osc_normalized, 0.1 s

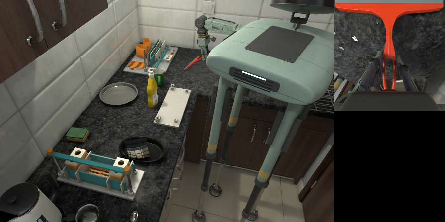R 468 556 83, 4 -26 -97, 99 13 0, 28. Base. Camera -911 -192 907, 59 47 -65, 63 -78 0

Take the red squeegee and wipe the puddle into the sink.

[0.000, 0.000, 0.000, 0.000, 0.000, 0.000, 1.00, 0.000, 0.000, 0.000]
